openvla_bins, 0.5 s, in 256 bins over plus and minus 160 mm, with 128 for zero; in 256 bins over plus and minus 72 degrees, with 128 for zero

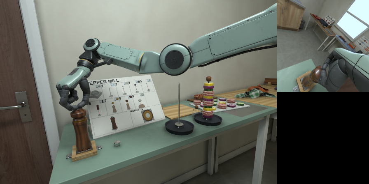R -229 67 506, 6 98 19, -59 19 -79, 0, tips 23 46 128, 25 66 130, 8 53 77, -14 51 69. Base. Camera 325, -6 -98 -19

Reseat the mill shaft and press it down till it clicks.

128 124 127 128 128 128 0 128 128 128 129 127 128 128 128 128 128 129 127 128 128 128
